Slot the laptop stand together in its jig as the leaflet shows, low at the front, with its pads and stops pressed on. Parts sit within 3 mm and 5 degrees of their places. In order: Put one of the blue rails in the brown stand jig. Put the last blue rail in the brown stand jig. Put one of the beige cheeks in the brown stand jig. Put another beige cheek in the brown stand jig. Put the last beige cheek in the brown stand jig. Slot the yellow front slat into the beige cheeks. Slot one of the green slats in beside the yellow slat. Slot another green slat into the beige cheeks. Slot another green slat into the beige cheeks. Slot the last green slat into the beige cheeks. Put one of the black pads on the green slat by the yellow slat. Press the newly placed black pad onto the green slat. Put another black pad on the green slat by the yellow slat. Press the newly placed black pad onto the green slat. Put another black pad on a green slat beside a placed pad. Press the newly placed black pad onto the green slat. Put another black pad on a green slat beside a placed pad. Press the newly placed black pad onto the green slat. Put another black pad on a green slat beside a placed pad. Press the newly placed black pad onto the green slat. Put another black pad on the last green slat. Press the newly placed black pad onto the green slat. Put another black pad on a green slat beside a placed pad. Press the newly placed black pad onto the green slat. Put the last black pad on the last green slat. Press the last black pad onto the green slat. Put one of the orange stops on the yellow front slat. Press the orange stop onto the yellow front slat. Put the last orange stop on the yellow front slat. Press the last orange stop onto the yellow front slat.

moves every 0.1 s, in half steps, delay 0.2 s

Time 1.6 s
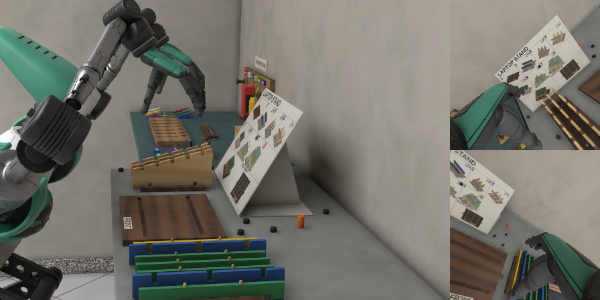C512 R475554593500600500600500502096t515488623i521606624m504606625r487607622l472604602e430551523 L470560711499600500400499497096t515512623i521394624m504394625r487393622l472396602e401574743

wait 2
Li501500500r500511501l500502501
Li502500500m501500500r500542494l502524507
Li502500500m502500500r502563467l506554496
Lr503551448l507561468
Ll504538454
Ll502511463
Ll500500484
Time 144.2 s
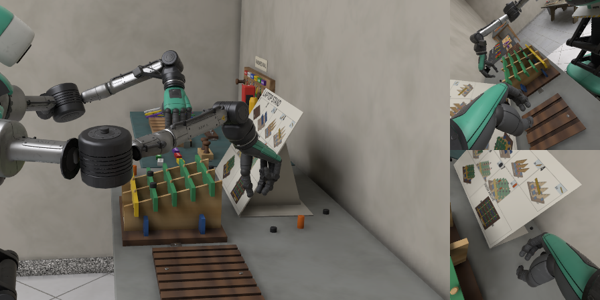C512 R526608609498600500580501560022t514528624i524565626m506565625r490540566l479539560e450566533 L465590695499600500482500598018t515469624i523436626m506437625r490460566l478461559e388572711

R516524493
R504506498
hold
hold
R499514502
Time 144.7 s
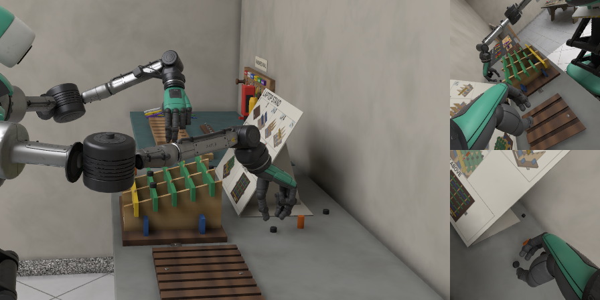C512 R532617607499600501587501549022t514528624i524565626m506565625r490540566l479539560e450568535 L465590695499600500482500598018t515469624i523436626m506437625r490460566l478461559e388572711

R499526502
R499534502
R500532500t501503500i500496500m501498500
R500524500498500499500t501505500i500494500m501495500
R499512502i500494500
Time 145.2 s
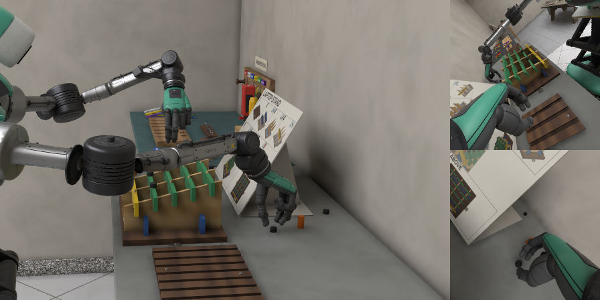C512 R532622607499600501587501549022t515528624i524565626m506565625r490540566l479539560e450571536 L465590695499600500482500598018t515469624i523436626m506437625r490460566l478461559e388572711

R499504502t500505500i500494500m500495500
Rt500505500i500494500m500495500
Rt500505500i500494500m500495500
R500500500t500502499i499498499m500499499
Rt501507497i499497498m499498498l500500499
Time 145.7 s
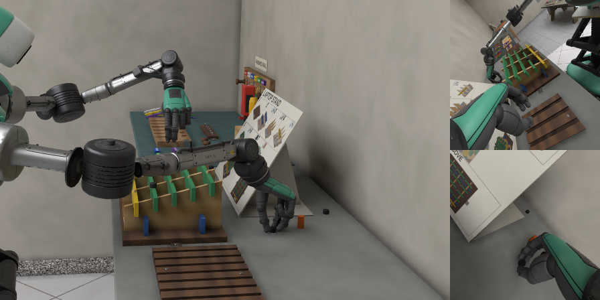C512 R532624607499600500587500549010t515533625i524558626m507559625r490540566l479539560e450572536 L465590695499600500482500598018t515469624i523436626m506437625r490460566l478461559e388572711

R500496500500498500500t501512496i498495498m499496498r500500497l500500497
R496468499500492500500t501514496i499494498m499495498l501500497
R488436498500484500500t501510497r500500497
R465408502500474500500r500500497l501501497e497464469
R438396503500466500500e493460455
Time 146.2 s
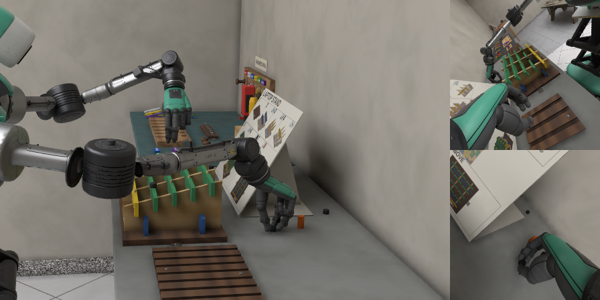C512 R532622607499600500586501551007t515535624i524557626m506559625r490540564l479539557e450571536 L465590695499600500482500598018t515469624i523436626m506437625r490460566l478461559e388572711

R417394503500460500500t500510497r500500497e489464447
R404400503500458503500t500511497i498494498m500494497r500500497l500500498e487472450
R392414504500456503500l500500498e486478452
R386422506500454503500r500501497l500500498e485482456
R374444507499454502500l500501498e483490457
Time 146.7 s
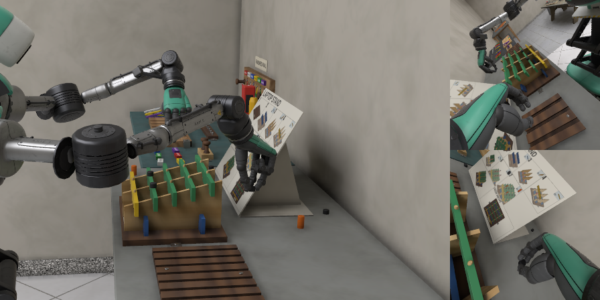C512 R513595608499600500564500577007t515536624i524555625m506559625r490540559l479540553e447561522 L465590695499600500482500598018t515469624i523436626m506437625r490460566l478461559e388572711

R368466505499456502500e482498459
R374494504500460503500r499501499e481506458
R390516504500464503500
R418542505499470504500
R446550502500476503500r500502499l500501500
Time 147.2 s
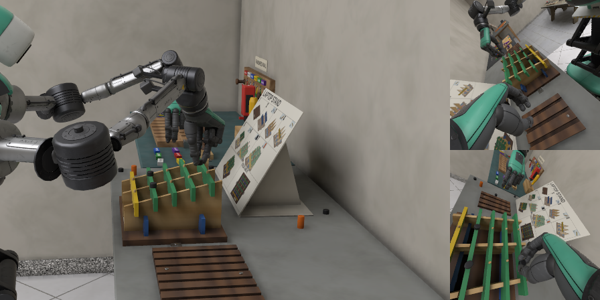C512 R485585609500600500535500594007t515535624i524555625m506558625r490541557l479541551e443560513 L465590695499600500482500598018t515469624i523436626m506437625r490460566l478461559e388571711

R473538501500486503500
hold
hold
hold
R497504500
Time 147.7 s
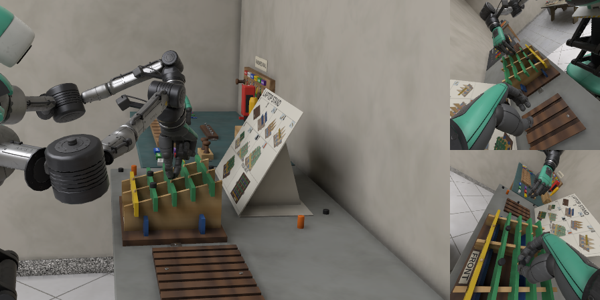C512 R473593609499600499518501598007t515535624i524555625m506558625r490543556l478542551e442565509 L465590695499600500482500598018t515469624i523436626m506437625r490460566l478461559e388572711

R496508502
R499514502
R499514502
R500510500
hold
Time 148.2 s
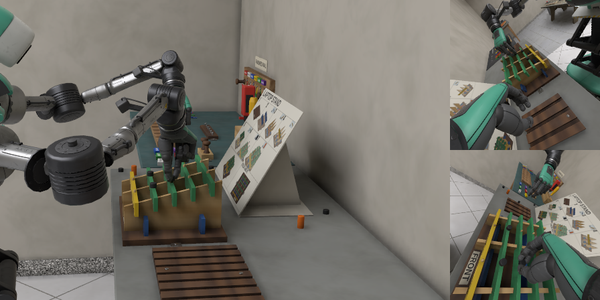C512 R472596610499600499518501598007t515535624i524555625m506558625r490543556l478542551e441566509 L465590695499600500482500598018t515469624i523436626m506437625r490460566l478461559e388572711

R498502499
hold
Rt500509497i499496498m500496498
Rt500503499i500499499m500499499
Rt500499500i500501500m500501500
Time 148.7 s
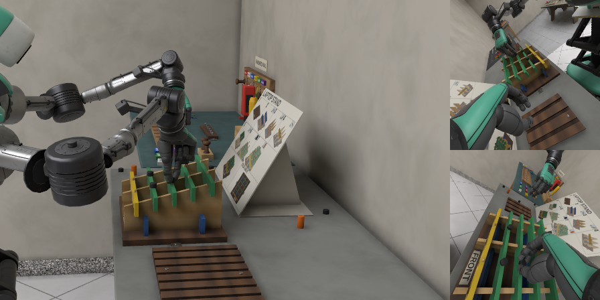C512 R472596609499600500518501598007t515535624i523555625m506559625r490543556l478542551e441566509 L465590695499600500482500598018t515469624i523436626m506437625r490460566l478461559e388572711

Rt500499500i500501500m500501500
Rt500498500i500502500m500502500
Rt500498500i500502500m500502500
R500500500i500502500m500502500
hold
R500496500t501498500i500505500m500502500r500499502l500499501
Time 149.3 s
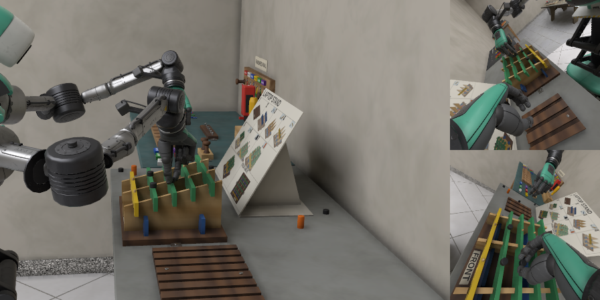C512 R472596609498600499518501598012t514533624i524558625m506561625r490543556l478542551e441566509 L465590695499600500482500598018t515469624i523436626m506437625r490460566l478461559e388572711

R500484500t501496500i500507500m500503500r500498506l500499503
R503474497r500499504l500499504
R506478484r500497504l501497504
R509488474r500498504l501499505
R508500475l501499504
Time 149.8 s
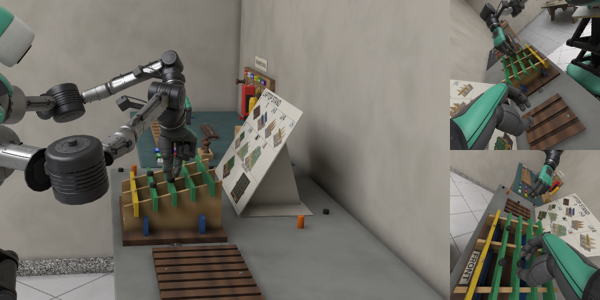C512 R473593609498600499518501598022t515529624i524565625m506565625r490542560l478541554e442565509 L465590695499600500482500598018t515469624i523436626m506437625r490460566l478461559e388572711

R504508485
R502520494r500500502l500500502
R501526498l500500501
R500532497r500501501e497504495
R501536496r500501501
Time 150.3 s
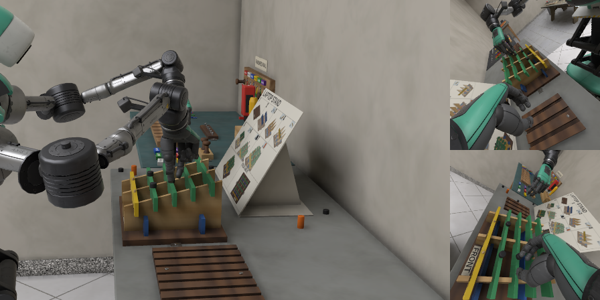C512 R474594605499600501518499598022t515528624i524564624m506565625r490539565l479539560e440566506 L465590695499600500482500598018t515469624i523436626m506437625r490460566l478461559e388572711

R501534496i500503502
R501534496
Ri501505503
Ri501506503
R501530493i501508504 L500502503t500502500i500498500m500498500
R500514497496500502500i501508504 L483512517
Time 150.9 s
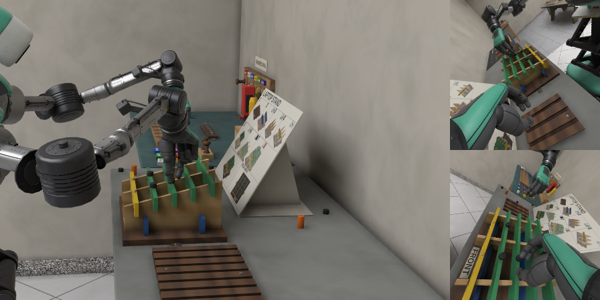C512 R474594606499600503518498598020t515528624i523561624m506565625r490540566l479539560e439566506 L464590695499600500482500598018t515469624i523436626m506437625r490460566l478461559e388572711

R500494500500500500500i501508504 L461528538
R501478498i501507502 L434544560t500501500e426516539
R501466490498498499500i501506501 L415552577500502500500e407512543
R502464463497496500500i500498499 L404554584e401508537
R507472433497494500500i500496498 L402556583e400504529
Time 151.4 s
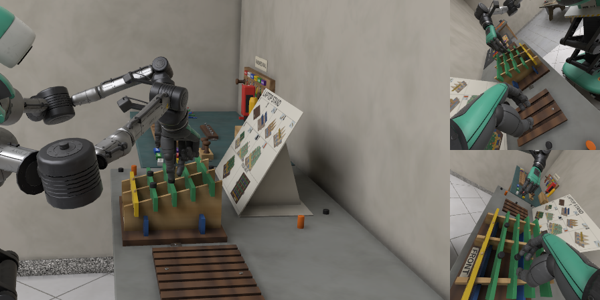C512 R475590605499600503518497598025t515528624i524570627m506565625r490540566l479539560e439565505 L452598706500600500482500598022t515471624i523434626m506435625r490460566l478461559e374575718

R516480406498494499500i499496498 L404558581499500502500e406496523
R517490392497494500500 L406558578
R519496383497494500500i500499500 L421548567
R519498380497494500500 L441534552
R518500382497494500500 L469520528
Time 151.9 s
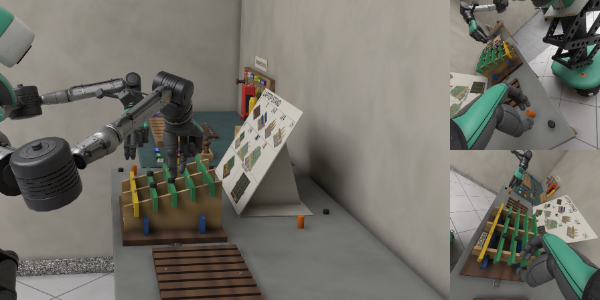C512 R478586581499600501513499599023t515528624i524566625m506565625r490540566l479539560e430564494 L428612726500600499483501598022t515471624i523434626m506435625r490460566l478461559e351574724

R517502389499494502500
R514504405497496503500 L498502499
R512504427 L500500500
R506504458497498500500
hold
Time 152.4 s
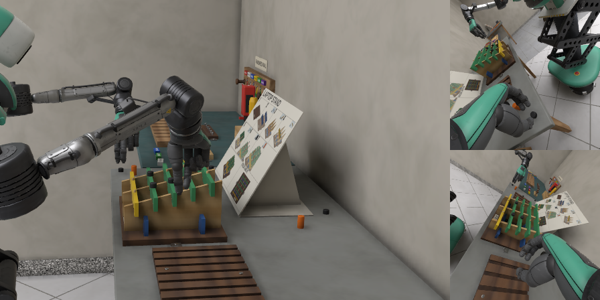C512 R482586555499600500509500600022t515528624i524565626m506565625r490540566l479539560e420564485 L424615729499600500483500598022t515471624i523434626m506435625r490460566l478461559e348573724

hold
R500498500
Re498492499 L501502498
L503516497
L503530497
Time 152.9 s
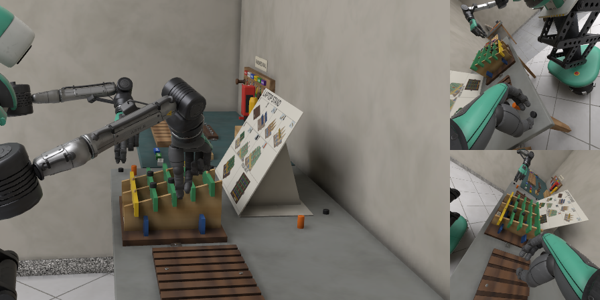C512 R482587553499600499508501600022t515528624i524565626m506565625r490540566l479539560e419563485 L424615729499600500483500598022t515471624i523434626m506435625r490460566l478461559e348573724

L503538497
L501534498t500497500i500504500m500503500
L498524499t500495500i500506500m500505500
L498512499i500506500m500505500
L500508500t500496500i500507500m500505500
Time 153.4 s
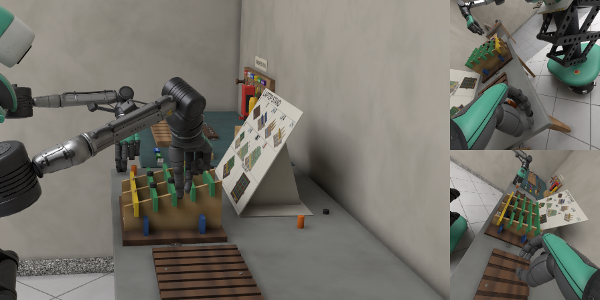C512 R482586553499600499508501600022t515528624i524565626m506565625r490540566l479539560e419563484 L425622729499600499483501598018t515470624i523437626m506437626r490460566l478461559e348575724

Lt500496500i500507499m500506500
Lt500496500i500508499m500506500
R500500503 Lt500501500i500503499m500506500
Lt500496498i499505498m500502498
L497502503t501490497i499506498m500503498r500500498l501500498
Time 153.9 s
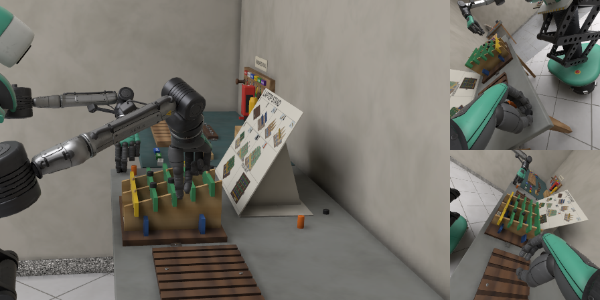C512 R482587553499600499508501600022t515528624i524565626m506565625r490540566l479539560e419563484 L425622728500600499483501598009t515466625i524442626m506443626r490460566l478461559e349575724

L500480500500498500500t501485495i498507497m500503497r500500497
L506452492500496500500t502486496l501500497
L518434466500494500500i498508497m499505497r500500497
L530434436500494500500r500500497l501500498
L541440407500492500500m500505498r500500497l500500498
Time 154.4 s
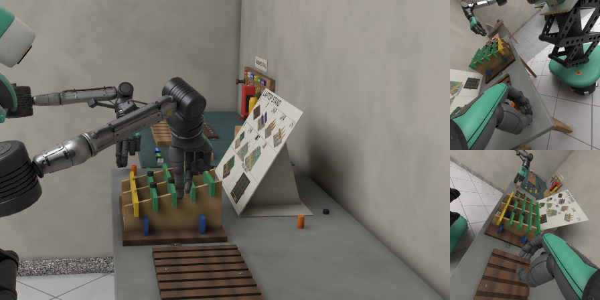C512 R482586553499600499508501600022t515528624i524565626m506565625r490540566l479539560e419563484 L427615726499600499480501598007t515465624i524442626m506444625r490460563l479461557e349574724

L550444390500490500500e527498499
L553448383500488500500m500503499r500500497l500500498
L554452381498488499500
L554456379497488500500r500499497l500499498
L554458379497488500500
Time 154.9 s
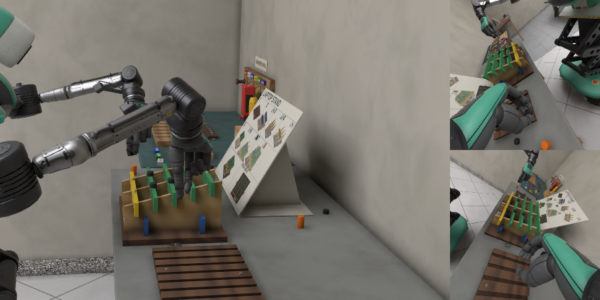C512 R482587553499600499508501600022t515528624i524565626m506565625r490540566l479539560e419563484 L439601699499600500472500596006t515465624i524442626m506445625r490460559l479461554e357574723

L553460377500488500500e571504481
L553462377500488500500i498509497r499499499l500499499
L553466377498488499500
L553472377498488499500
L554476376498488499500r500498499l500499499
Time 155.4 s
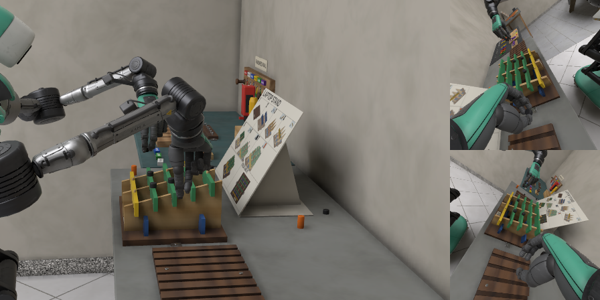C512 R482587553499600499508501600022t515528624i524565626m506565625r490540566l479539560e419563484 L453591668498600500462499592006t515465624i524442626m506445625r490459557l478459552e377576717

L553482377500488497500e582488448
L547494391501488498500e567488451
L539506413500490500500
L526522444498492499500
L514532470498494499500
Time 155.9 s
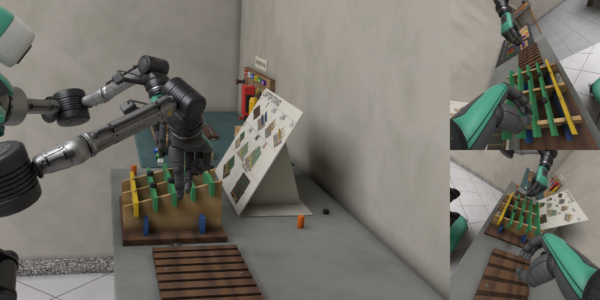C512 R482586553499600499508501600022t515528624i524565626m506565625r490540566l479539560e419563484 L466588639498600501453499588006t515465624i524442626m506445625r490457556l478458551e396574705

L505524491
L500510497
hold
hold
L502502501
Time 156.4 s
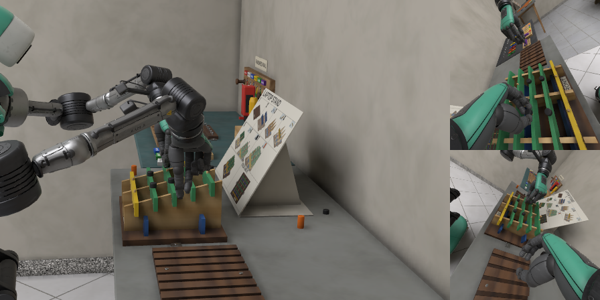C512 R482587553499600499508501600022t515528624i524565626m506565625r490540566l479539560e419563484 L468592635499600500450500587006t515465624i524442626m506445625r490457556l478458551e397576703

L503508500
L503512500
L500514500
L499510502
hold
hold
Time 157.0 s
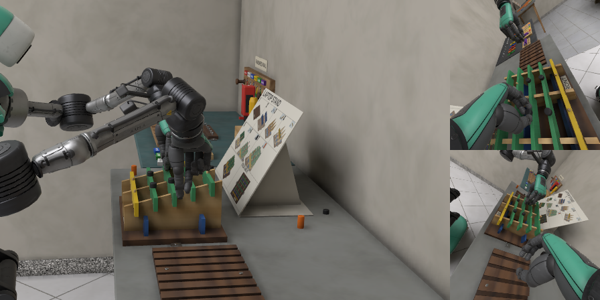C512 R482587553499600499508501600022t515528624i524565626m506565625r490540566l479539560e419563484 L469594635499600500450500587006t515465624i524442626m506445625r490457556l478458551e397577703

hold
Lt501494499i499505499m500501500
Lt500499500i500500501m500501500
Lt500501500i500499500m500499500
Lt500501499i500498499m500498499
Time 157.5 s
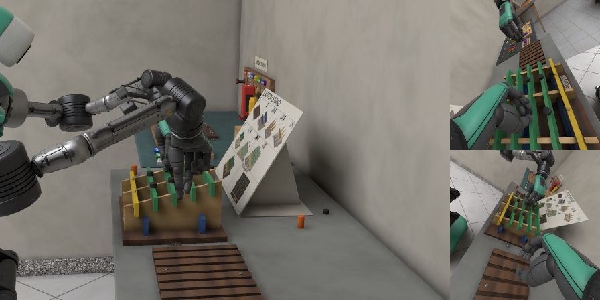C512 R482587553499600499508501600022t515528624i524565626m506565625r490540566l479539560e419563484 L469595635499600500450500587007t515465624i524442626m506444625r490457556l478458551e397577703

Lt500502500i500498499m500497500
Lt500502500i500498500
hold
Lt501500500i500498500m500498500r500501502l500501501
L500492500t500503500i499496499m500494500r500503504l501503503
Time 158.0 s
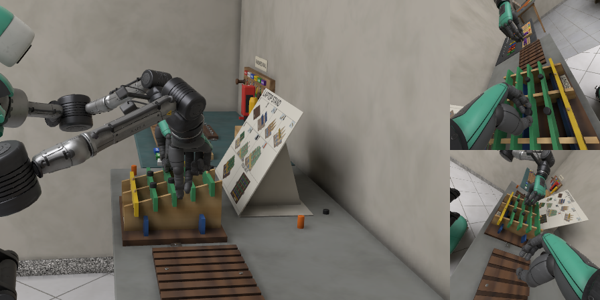C512 R482587553499600499508501600022t515528624i524565626m506565625r490540566l479539560e419563484 L469595635499600500450500587013t514468624i525439626m506441625r490457556l478458551e397577703

L499480502t500503500m500494500r500501505l500501504
L498476509t500503500r500501503l501501503
L496484523r500499504l501501505
L498496527
L499504520r500499503l500500504
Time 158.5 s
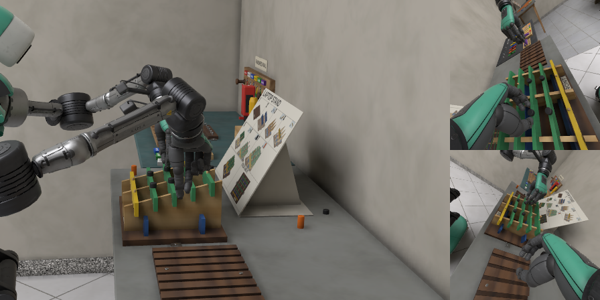C512 R482587553499600499508501600022t515528624i524565626m506565625r490540566l479539560e419563484 L468592636499600500450500587021t515471624i524435625m506435625r490459561l478460555e397576703

L498514509r500500502l500500502
L499522502
L500528500r500501501
L499534502r500501501
L499536504i501497502
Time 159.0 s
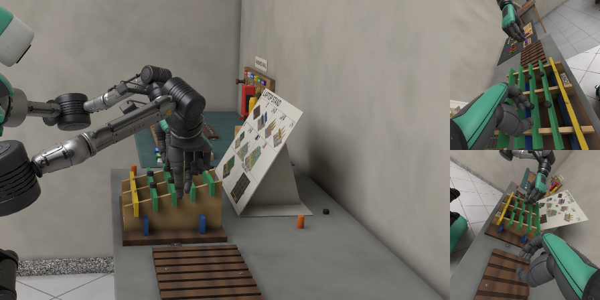C512 R482586553499600499508501600022t515528624i524565626m506565625r490540566l479539560e419563484 L468593639500600499450501587020t515471624i523437624m506435625r490459565l479461559e395577705

L499534504r500501501
Li501495503
Li502493503
Li502492504
L497522503505500504500i502492504
L499502502502500501500i502491504
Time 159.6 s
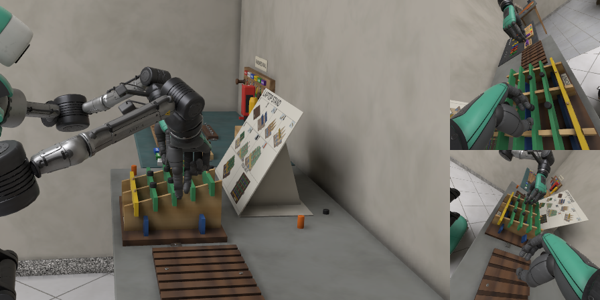C512 R482587553499600499508501600022t515528624i524565626m506565625r490540566l479539560e419563484 L468593639501600498450503587019t515471624i523439623m506435625r490460566l479461559e394578705

L500484500500496500500e499486504
L499470502500488500500i502492502
L495464522503476500500i500499499
L490474549503466500500i499504498
L489492579502460501500i499505498
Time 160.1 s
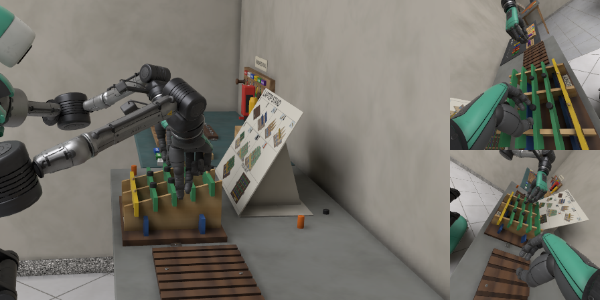C512 R483587553499600499508501600022t515528624i524565626m506565625r490540566l479539560e419563484 L468590640501600497447503585024t515471624i525429628m506435625r490460566l479461559e394576706

L488512602500454500500
L486526616500450500500
L486538623500448503500
L486546626500448503500e415494536
L488550628500446503500
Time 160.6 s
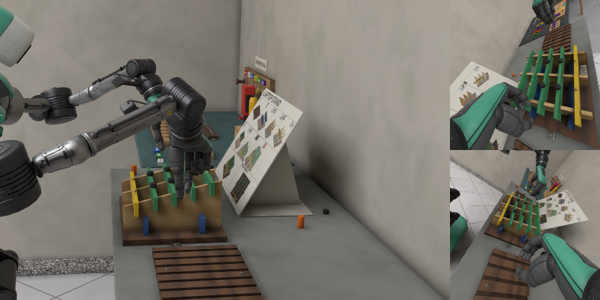C512 R482587553499600499508501600022t515528624i524565626m506565625r490540566l479539560e419563484 L465590660502600499420502559022t515471624i524434626m506435625r490460566l479461559e380575716

L489554626502446501500
L489558623502448501500
L490558619500452503500
L490556612500456503500
L492550597502460501500
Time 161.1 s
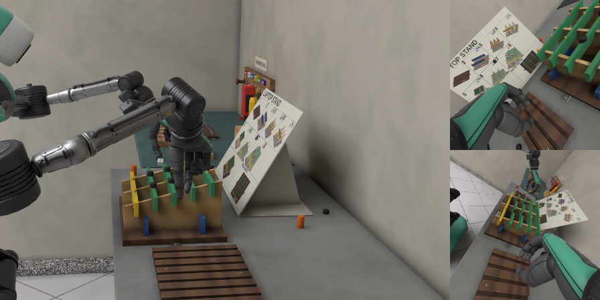C512 R482587553499600499508501600022t515528624i524565626m506565625r490540566l479539560e419562484 L462604696500600499401500512022t515471624i524434625m506435625r490460566l479461559e357574723

L492542579502466501500
R500500500 L495530553502478501500
L498514524
L499504507500498500500
L500498500
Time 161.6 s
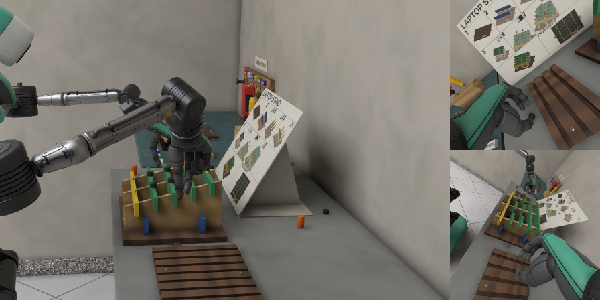C512 R482587553499600499508501600022t515528624i524565626m506565625r490540566l479539560e419562484 L460615716499600499401499483022t515471624i524434625m506435625r490460566l479461559e352574724

hold
hold
hold
L500498497
hold
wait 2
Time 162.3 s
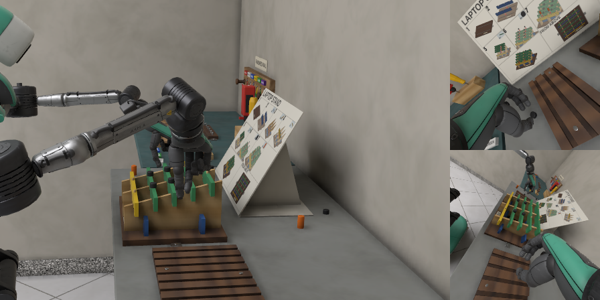C512 R482587553499600499508501600022t515528624i524565626m506565625r490540566l479539560e419562484 L460615716499600499401499483022t515471624i524434625m506435625r490460566l479461559e352574724

L500514503500498500500
L502530504
L502538504500498500500
L500534503501498498500t500498500i499503500m500502500
L500524500t500496500i499506500m500504500
L500512500t500496500
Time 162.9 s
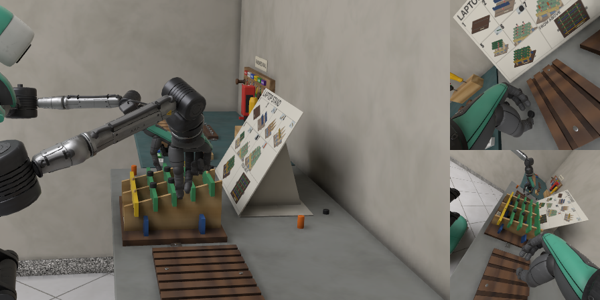C512 R482587553499600499508501600022t515528624i524565626m506565625r490540566l479539560e419562484 L460621717499600499402499482022t515471624i524434625m506435625r490460566l479461559e352575723

L500504500t500496500i500506500m500504500
Lt500496500i500506500m500504500
Lt500495500i500506500m500504500
Lt500495500m500504501
Lt500499499i500500499m500504500
